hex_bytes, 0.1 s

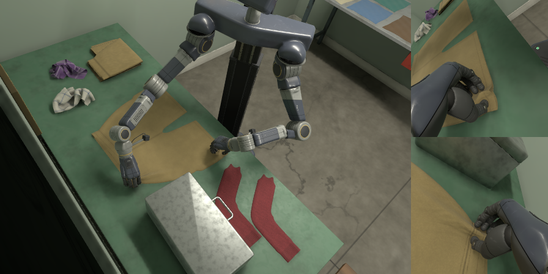R -200 1225 639, 0 100 -1, 40 -1 -92, 19, tips 16 33 122, 21 66 124, 4 68 124, -12 66 122, -28 68 109. L 197 1226 816, -1 100 1, 74 1 -67, 20, tips 16 -33 122, 21 -67 124, 4 -68 124, -12 -65 122, -28 -67 109. Base. Camera 2041, 8 80 59, 100 -10 0

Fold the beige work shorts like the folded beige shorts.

800800800800800800BFB800800800800800800800800800800800800800800800800800800800800800C05800800800800800800800800800800800800800800800800800800
